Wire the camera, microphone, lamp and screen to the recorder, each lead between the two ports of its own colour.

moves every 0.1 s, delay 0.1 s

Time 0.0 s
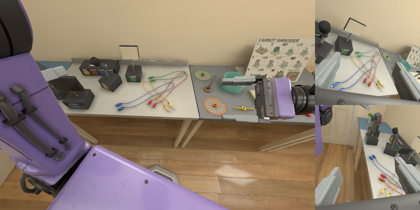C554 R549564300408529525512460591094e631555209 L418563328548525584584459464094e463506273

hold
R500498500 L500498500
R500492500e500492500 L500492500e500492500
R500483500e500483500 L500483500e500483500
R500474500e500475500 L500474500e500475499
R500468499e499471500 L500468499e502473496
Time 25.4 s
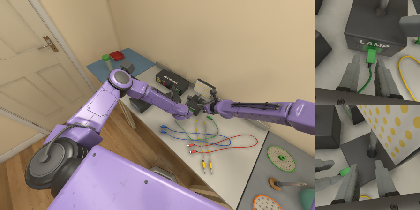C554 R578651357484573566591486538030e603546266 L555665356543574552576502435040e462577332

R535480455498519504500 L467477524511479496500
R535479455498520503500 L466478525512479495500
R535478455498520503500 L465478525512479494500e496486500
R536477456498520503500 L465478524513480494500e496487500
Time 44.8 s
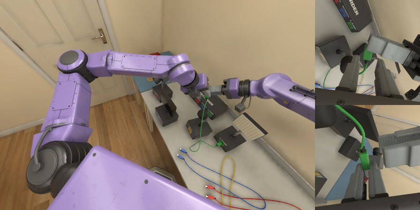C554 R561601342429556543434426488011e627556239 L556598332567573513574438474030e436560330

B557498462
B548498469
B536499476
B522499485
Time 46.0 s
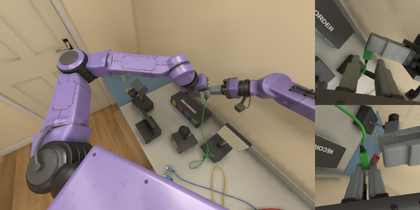C554 R560601342429556543434426488011e626556240 L556598332567573513574438474030e435560330

hold
hold
hold
hold
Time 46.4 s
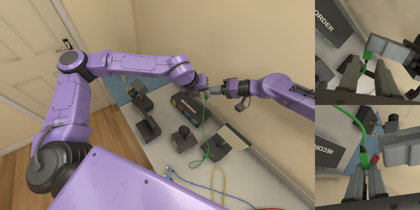C554 R561600342429556543434426487011e627556240 L556597332567573513574438473030e436560330

hold
hold
hold
hold
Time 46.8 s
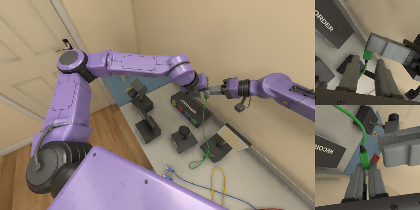C554 R561600342429556543434426487011e627556240 L556598332567573513574438473030e435560330

L508509502500501500500
L516518504500502500500
L518521504
L514516503
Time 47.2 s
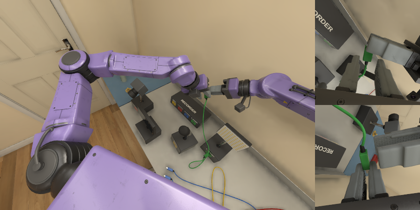C554 R561600342429556543434426487011e627556240 L558600333567573513573438473030e438561331

L508508502
hold
L500500500
L499499499500500500470
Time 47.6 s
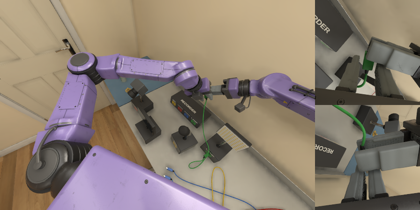C554 R561600342429556543434426487011e627556240 L562604333567573512573438472030e441563332

hold
L500500500
hold
hold
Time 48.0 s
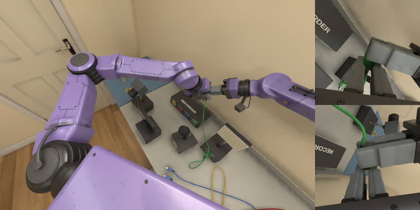C554 R561600342429556543434426488011e627556240 L562604333567573512573438472016e441563332

hold
R500500500500500500515
hold
hold
hold
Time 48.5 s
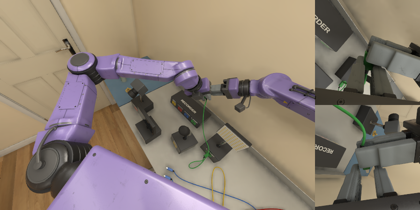C554 R561600342429556543434426488026e627556240 L562604333567573512573438472016e441563332

R504497497 L498501501
R511491493 L495504503
R516489490498502501500 L493508504501501501500
R517492491495505502500 L493512503503502502500
R515502494490508504474 L495516502505504503500
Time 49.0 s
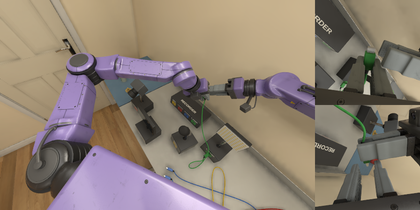C554 R564598340430556543434426489026e628556237 L560606334567574512573438471016e440563331

R512513498487512505500 L495520501506505504500
R510521501484514506500 L495524502507507504500
R509525502484515507500 L495526502508507505500
R509525503484516507500 L495528502509508505500
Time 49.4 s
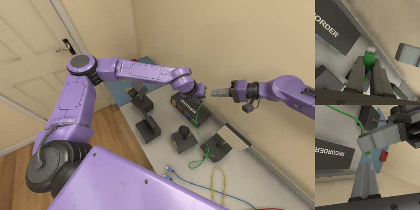C554 R569603339432559544439421513000e628555236 L558614335564576513574445461016e439565332

R509525502484516507500 L495528501509508505500
R508525502484516507500 L494528501509508506500
R508525502484516507500 L494528501508508506500
R508526502484516507500 L494528502508508506500
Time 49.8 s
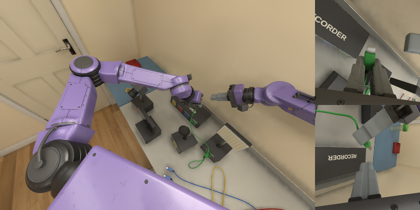C554 R571611340435562545449421535000e627554237 L557622335560578515573453450016e440566332

R508526503485517507500 L494528502508509505500
R508526503485517507500 L494528502508509505500
R507526502485517507500 L494528501508509506500
R508525502485517507500e497502509 L494528501508508506500
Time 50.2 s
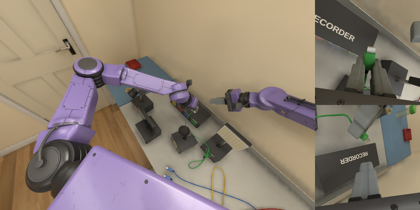C554 R574620341439565545465426558000e626554239 L555632336557580517570463439016e442567332

R508525502485517507500 L494528502508508506500
R508525502486518508500 L494528502508509506500
R507526502486518508500 L494529502507509506500
R507526503487518508500 L495528502507509506500
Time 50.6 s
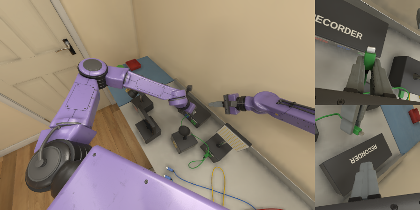C554 R577628342442567546485436575000e625554242 L553641337553583519565474429016e444569333

R507526503486518507500 L494528502507509506500
R508525503487518507500 L494528501508509506500
R508525503487518507500 L494528501508509506500
R507525503487518508500 L494528501507509506500
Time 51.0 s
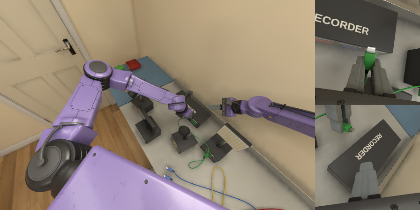C554 R580638343446570547510450586000e623555247 L551652337549585521558487419016e448571333

R506525503487518508500 L495527502506509506500
R505526503487519508500 L496528502506509506500
R504526502488519507500 L496528503507509506500
R502526501488519507500 L498527502507509506500
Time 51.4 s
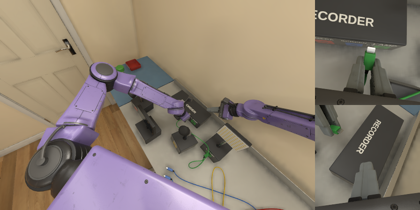C554 R581647344450572547534466588000e621557252 L549662338545587522549497413016e452573333

R502526500488519507500 L500525503506509506500
R501525500490517507500 L503522502504507505500
R501525499492513505500 L503520502
R500521500496508503500 L503515501
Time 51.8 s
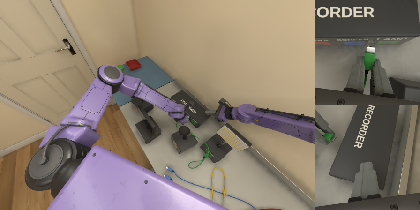C554 R582656344454574548553480582000e619559256 L550670339541588523541504409016e457576333

R500516500
R500509500 L500502501501500500500
R500504499500500500500 L500500500
hold
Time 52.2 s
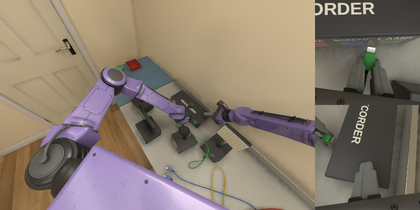C554 R582660344454575548556482581000e619562257 L550672339541588524541505409016e458577332

hold
L500500500
hold
L501500498498498503500
L504501494494495508500
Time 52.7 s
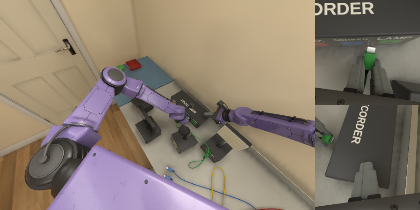C554 R582660344454575548556482581000e619562257 L550672339541588524541505409016e458577333

L507502490490493513500
L509502487488492516500
L509501486488491517500
L508500486488491517500
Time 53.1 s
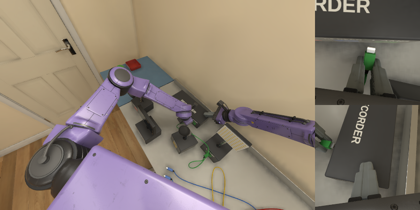C554 R582660344454575549556482581000e619562257 L552673336526595516548502412016e465576331

L507500486488491517500
L507500485487491517500
L507503487489492514500
L506509492
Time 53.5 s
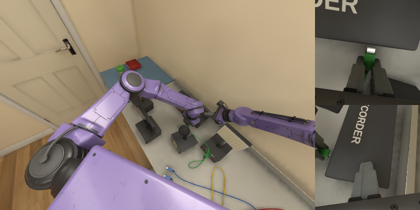C554 R582660344454575549556482581000e619562257 L555673331505600504557500418016e477578327

L504511498
L503508502
L503503504
L504501504
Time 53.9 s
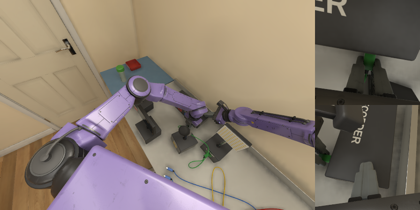C554 R582660344454575549556482581000e619562257 L556676330500600500559500420016e482581324

R500503499 L506500504
R499505499 L507500504
R499507499 L509500506
R498509498 L511500508
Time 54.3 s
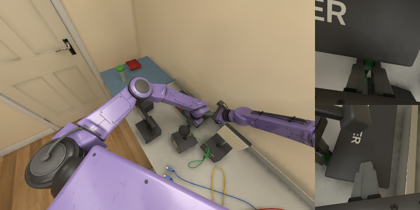C554 R582660345454574549556481581000e619562257 L558676332500600500559500420016e484582324

R498510498 L513500510
L514501511
L513501511
hold
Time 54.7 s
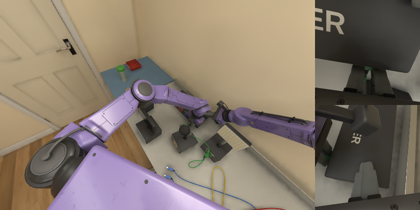C554 R583660345455574550556480580000e620563258 L560676333499600499560500420016e488584323

hold
hold
R498507498 L505501505
R498503498 L500501501502500497513
